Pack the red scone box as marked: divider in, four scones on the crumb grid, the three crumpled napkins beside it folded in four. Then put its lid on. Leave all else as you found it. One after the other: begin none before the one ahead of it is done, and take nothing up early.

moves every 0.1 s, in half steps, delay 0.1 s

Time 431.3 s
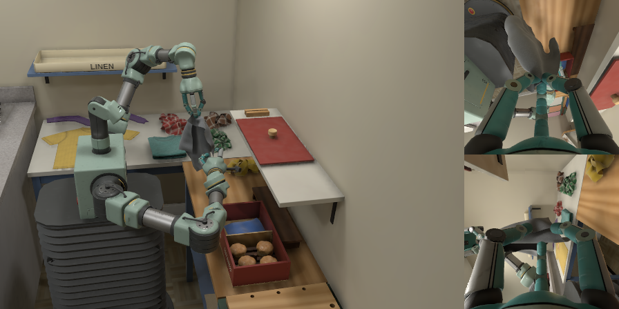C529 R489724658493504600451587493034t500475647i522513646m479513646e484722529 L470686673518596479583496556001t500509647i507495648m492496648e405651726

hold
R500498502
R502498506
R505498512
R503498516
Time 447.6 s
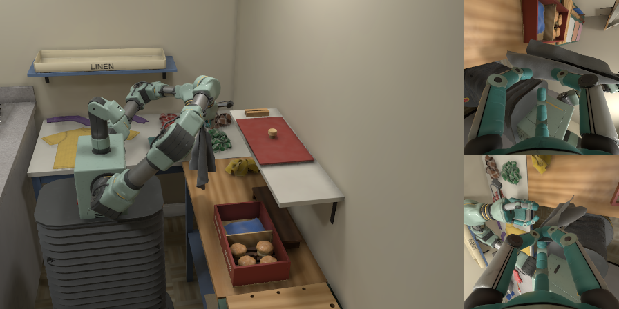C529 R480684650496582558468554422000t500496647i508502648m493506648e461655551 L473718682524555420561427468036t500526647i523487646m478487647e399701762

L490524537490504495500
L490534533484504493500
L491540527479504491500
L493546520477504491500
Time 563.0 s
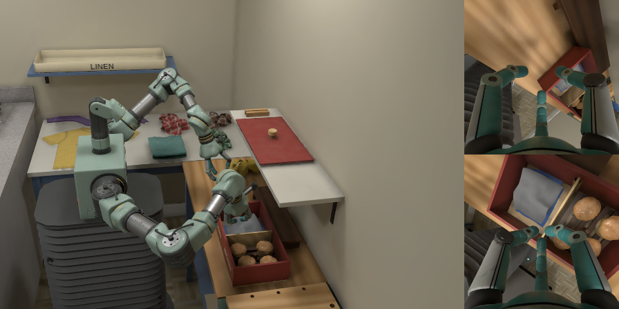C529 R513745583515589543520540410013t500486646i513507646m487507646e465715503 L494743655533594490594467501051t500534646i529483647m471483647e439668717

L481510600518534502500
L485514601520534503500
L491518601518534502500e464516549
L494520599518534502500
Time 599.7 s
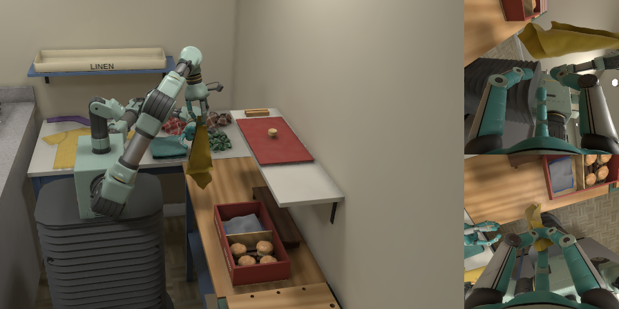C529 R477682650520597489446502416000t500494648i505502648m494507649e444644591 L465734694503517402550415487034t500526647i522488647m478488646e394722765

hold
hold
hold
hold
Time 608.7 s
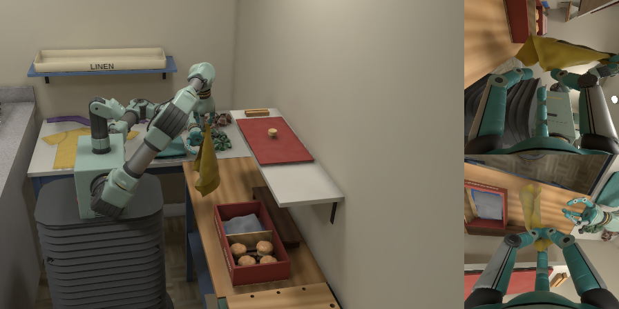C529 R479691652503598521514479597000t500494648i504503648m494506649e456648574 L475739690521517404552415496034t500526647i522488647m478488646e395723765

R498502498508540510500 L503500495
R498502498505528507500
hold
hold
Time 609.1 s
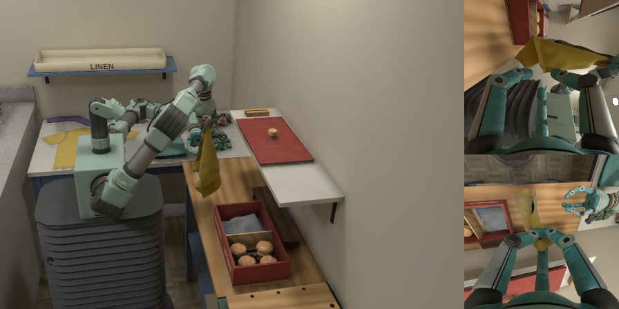C529 R479691652502597523534478591000t500494648i505503648m494507649e456648573 L475739689523518404552415497034t500526647i522488647m478488646e395723765

hold
R498498498503512503500 L501498496
R498500498505522505500 L501498496500498500500
R499500496505526507500
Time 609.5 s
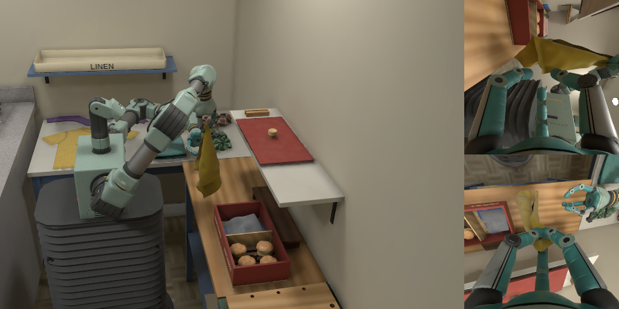C529 R480691652502597523537478590000t500494648i505503648m494507649e456648573 L476739689523518404552415497034t500526647i522488647m478488646e395723765

R499500496503520505500 L501498496
hold
hold
hold
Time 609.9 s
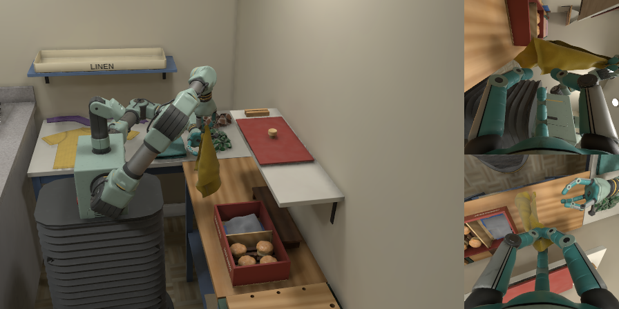C529 R480692652502597525549477584000t500494648i505503648m494507649e456648571 L476739689523518404552415497034t500526647i522488647m478488646e395723765

hold
hold
hold
hold
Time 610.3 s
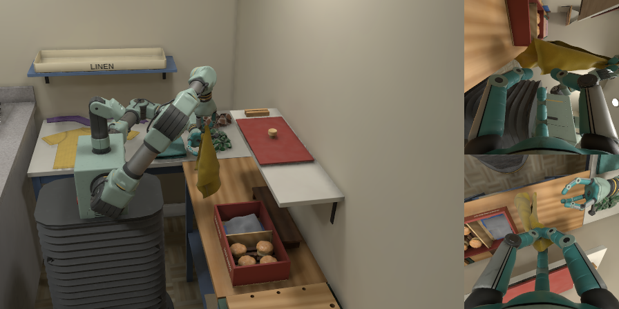C529 R480692652502597525549477584000t500494648i505503648m494507649e456648571 L476739689524518404552415497034t500526647i522488647m478488646e395723765

hold
L498496498
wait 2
L503496495500502500500
L509494490498506500500
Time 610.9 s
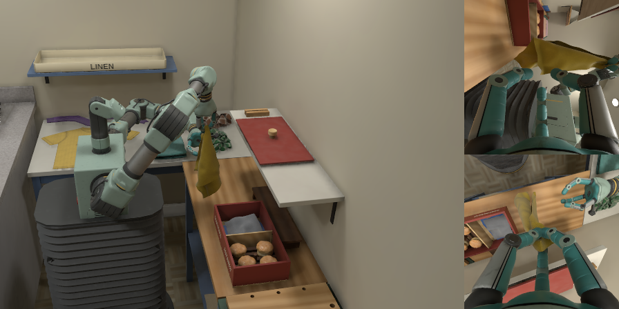C529 R480692652502597525549477584000t500494648i505503648m494507649e456648571 L476739689523518404552415497034t500526647i522488647m478488646e395723765

L517492481498510500500
L522490476498514500500
L527490471498516500500
L530488468498518500500
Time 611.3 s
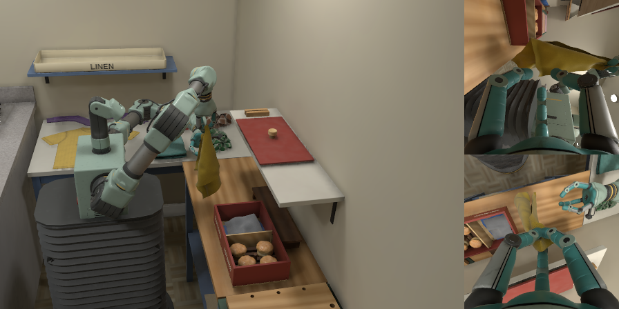C529 R480692652502597525549477584000t500494648i505503648m494507649e456648571 L480738686516516403552415494034t500526647i522488647m478488646e403723763

L530488466496518499500
L532488466496520499500
L532488466496520499500
L532488466498520500500
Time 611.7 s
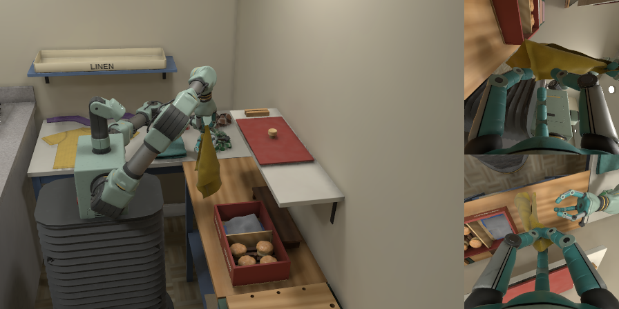C529 R480692652502597525549477584000t500494648i505503648m494507649e456648571 L485736680505514401551414490034t500526647i522488647m478488646e415724759

L533488464498520500500
L533486464498520500500
L533486464496520499500
L530488466496518499500e569498456
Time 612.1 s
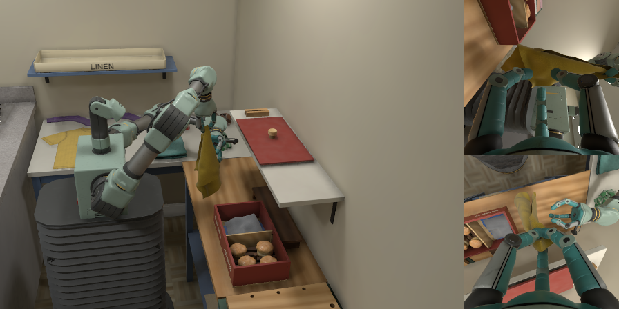C529 R480692652502597525549477584000t500494648i505503648m494507649e456648571 L490735675494513401549414486034t500526647i522488647m478488646e424724754

L529490470496516499500e563496457
L525490473498516500500
L519490478498512500500
L515492481500510500500
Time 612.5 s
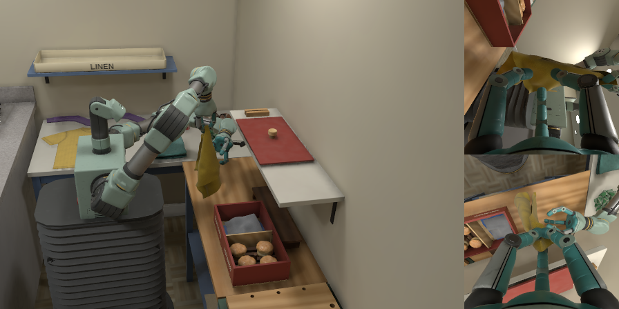C529 R480692652502597525549477584000t500494648i505503648m494507649e456648571 L495734670484511402548414483034t500526647i522488647m478488646e435723747

hold
hold
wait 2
L497496493
L501498488
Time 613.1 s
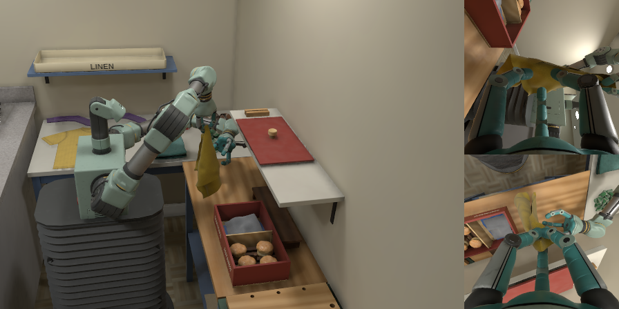C529 R480692652502597525549477584000t500494648i505503648m494507649e456648572 L496733669481511402547414481034t500526647i522488647m478488646e439723744

L502498482
L503498478
L504498474
L502498472
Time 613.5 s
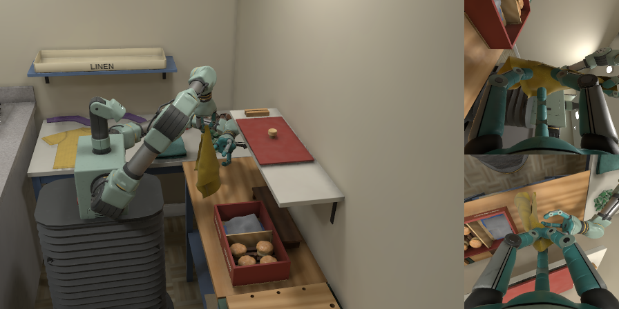C529 R480692652502597525549477584000t500494648i505503648m494507649e456648572 L497733666481511402547414481034t500526647i522488647m478488646e440723743

L503500470
L503500470
L505500470
L505498470
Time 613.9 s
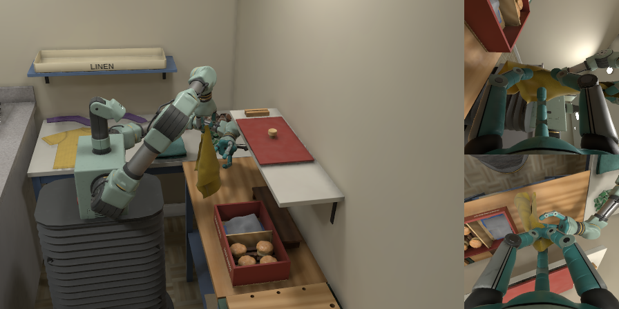C529 R480692652502597525549477584000t500494648i505503648m494507649e456648572 L498734662481511402547414481034t500526647i522488647m478488646e442724741

L505498470
L503498468
L503500468
L503500470
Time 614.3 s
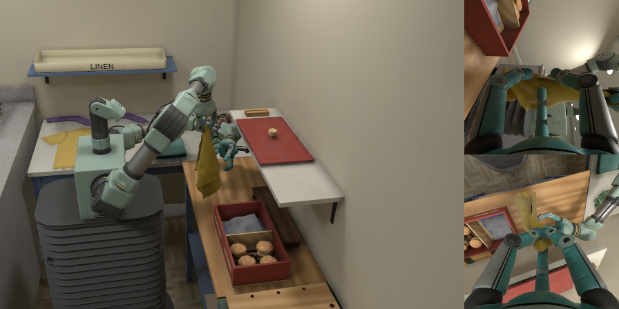C529 R480692652502597525549477584000t500494648i505503648m494507649e456648572 L499734657481511402547414481034t500526647i522488647m478488646e444724739

L503500470
L501500469
L499502469
L496504472
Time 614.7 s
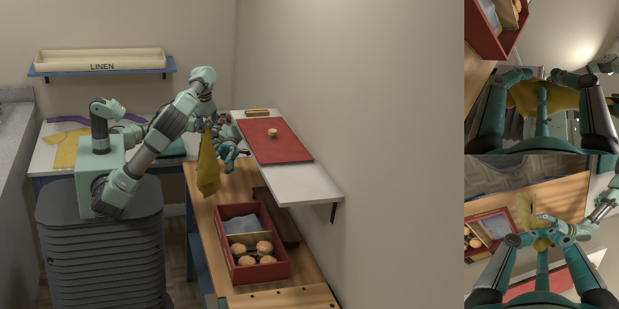C529 R480692652502597525549477584000t500494648i505503648m494507649e456648572 L500734653481511402547414481034t500526647i522488647m478488646e446725737

L496506474e506502491
Re501498504 L495506478e509502490
L498506483e508500492
Re499504506 L497508487
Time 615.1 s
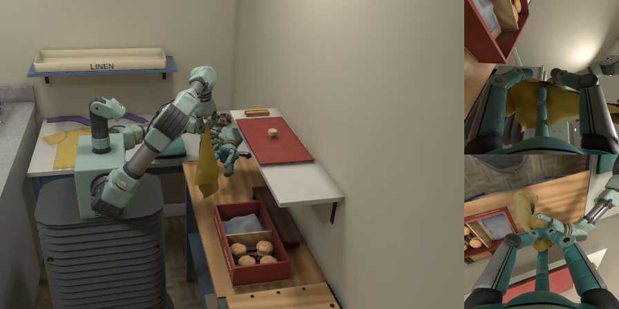C529 R480692652502597525549477584000t500494648i505503648m494507649e455648572 L499735648481511402547414481034t500526647i522488647m478488646e447725736

L498502491
hold
hold
hold
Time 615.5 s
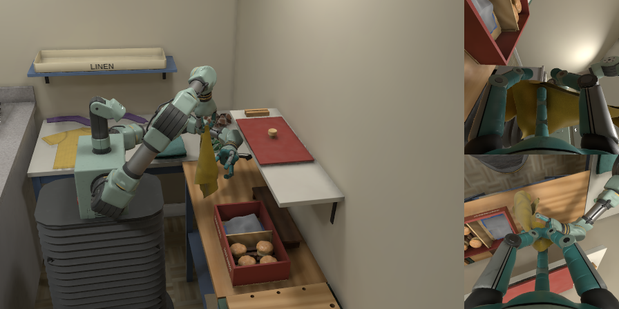C529 R480692652502597525549477584000t500494648i505503648m494507649e455647572 L499736647481511402547414481034t500526647i522488647m478488646e447725736

hold
hold
hold
hold
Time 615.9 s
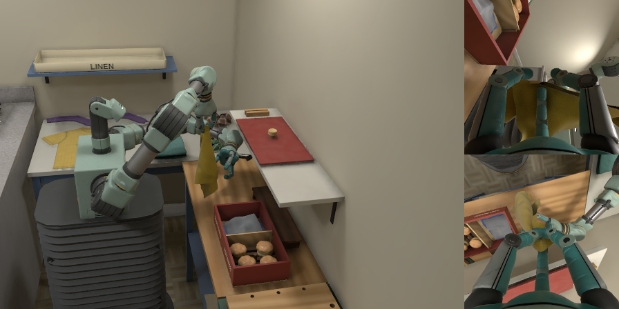C529 R480692652502597525549477584000t500494648i505503648m494507649e455648572 L499737647481511402547414481034t500526647i522488647m478488646e447725736

hold
hold
hold
hold
